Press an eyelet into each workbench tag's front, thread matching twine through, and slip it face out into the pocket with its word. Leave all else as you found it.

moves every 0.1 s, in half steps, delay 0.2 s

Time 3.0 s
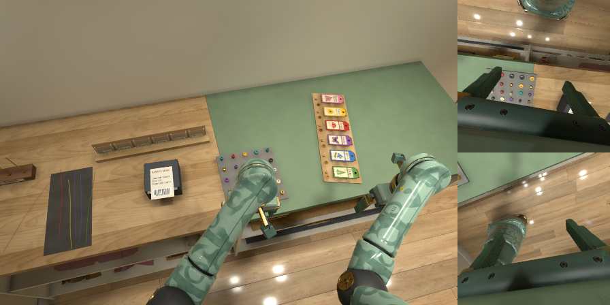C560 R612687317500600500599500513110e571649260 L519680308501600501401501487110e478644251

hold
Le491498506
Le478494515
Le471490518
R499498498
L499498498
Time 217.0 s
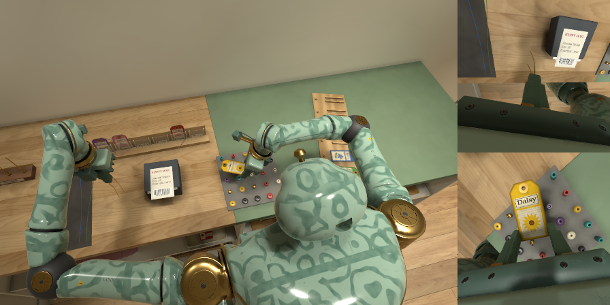C560 R518714359472596502518503598049e603675377 L422684335513599500599487506000e413657268

R494498491 L616472514501508493500e504482542
L614474515501508493500e509486550
L613478517499508492500e510486558
L610480516500506494500e515486563
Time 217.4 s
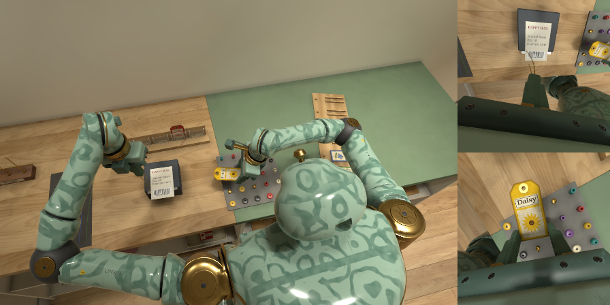C560 R514714355469595501504500600049e598678376 L448678339517599500599483499000e414655278

L607484513500504496500e515494565
L597492511500502496500
L587498513
L573498510
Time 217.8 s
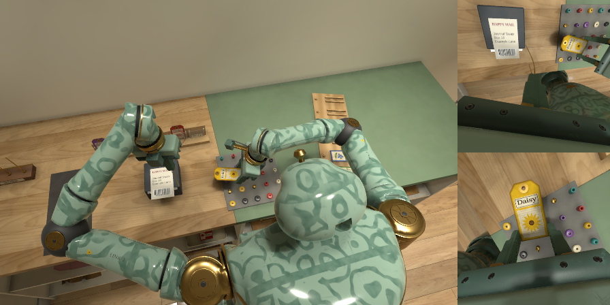C560 R514714355469595501505500600049e598678376 L469675341520598499598480496000e418652291

L559498507
L541498505
L527500502
L515500500
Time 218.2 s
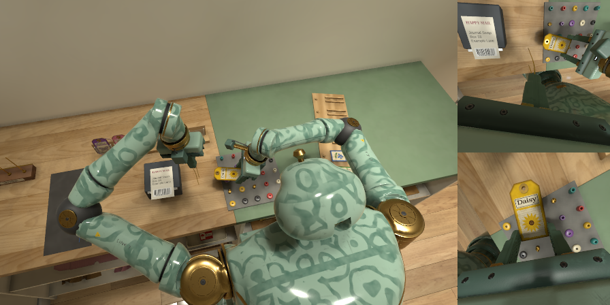C560 R514714356469595501505500600049e598678376 L482675343520598499598480496000e421652300

L509500501
hold
hold
hold
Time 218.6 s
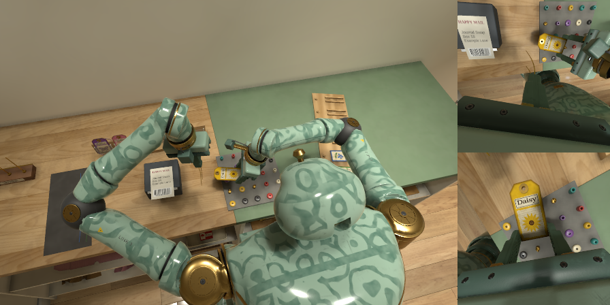C560 R514714356469595501505500600049e598678376 L484675344521598499598479496000e422652302

hold
hold
hold
hold
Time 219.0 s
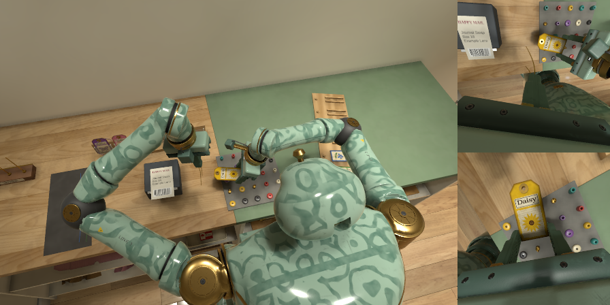C560 R514714356469595501505500600049e598678376 L484675344521598499598479496000e422652302

hold
hold
hold
hold
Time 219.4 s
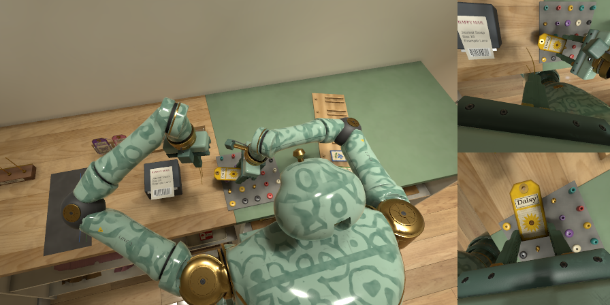C560 R514714356469595501505500600049e598678376 L484675344521598499598479496000e422652302

hold
hold
hold
hold
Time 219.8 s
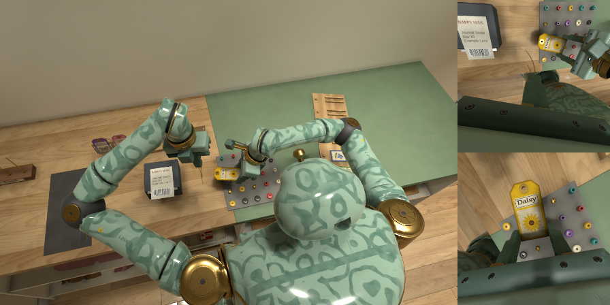C560 R514714356469595501505500600049e598678376 L484675344521598499598479496000e422652302

hold
hold
hold
hold
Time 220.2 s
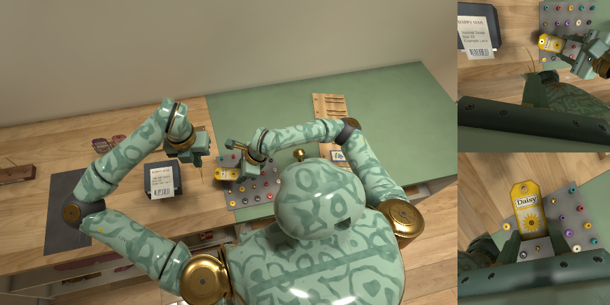C560 R514714356469595501505500600049e598678376 L484675344521598499598479496000e422652302

hold
hold
hold
hold
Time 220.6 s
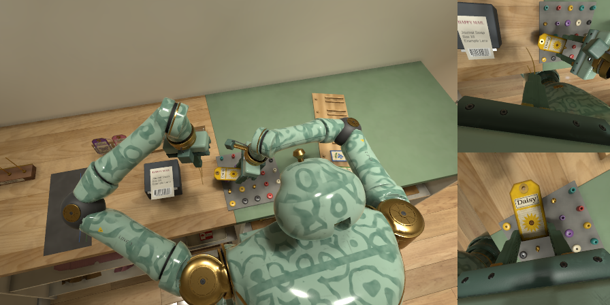C560 R514714356469595501505500600049e598678376 L484675344521598499598479496000e422652302

hold
hold
hold
hold
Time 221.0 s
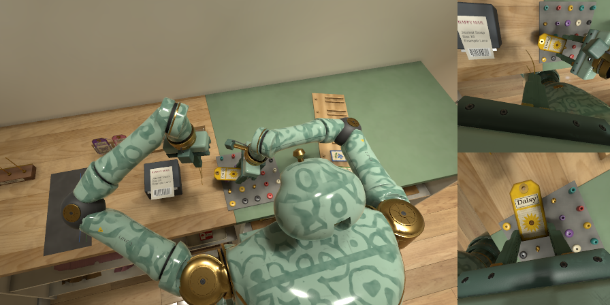C560 R514714356469595501505500600049e598678376 L484675344521598499598479496000e422652302

hold
hold
hold
hold
